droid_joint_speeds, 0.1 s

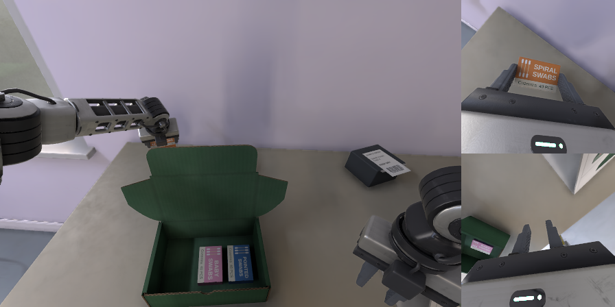R joints 86 53 -96 132 -98 85 -76, 317 -172 142, 0 0 -100, -42 -91 0, 31. L joints 85 39 -110 57 -115 50 -111, 656 401 95, 48 32 -82, 55 -83 0, 81. Torso joints 420. Base. Camera 124 21 525, 76 20 -62, 25 -97 0

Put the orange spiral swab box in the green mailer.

[0.00, 0.00, 0.00, 0.00, 0.00, 0.00, 0.00, 0.72, 0.03, 0.03, 0.00, 0.05, -0.01, 0.03, 0.01, 0.28, 0.000, 0.000, 0.000, 0.00]
